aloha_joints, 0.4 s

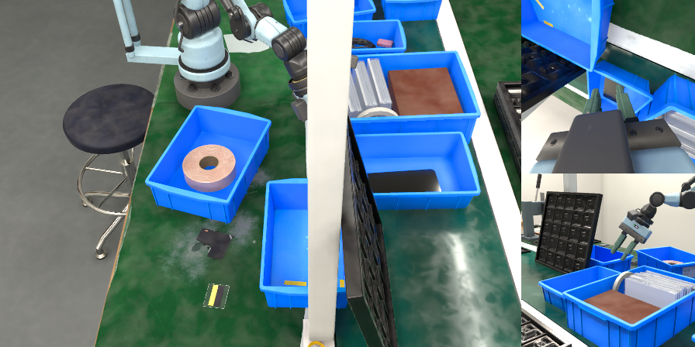R joints -49 5 131 7 57 103, 265 339 118, 28 48 -83, -75 -44 -50, 30. Camera 1104 389 927, -67 -17 -73, -18 98 -6
[-0.859, 0.095, 2.283, 0.117, 0.992, 1.792, 0.32]

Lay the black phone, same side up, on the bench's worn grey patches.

[-0.816, 0.296, 2.235, 0.397, 1.143, 2.013, 0.32]
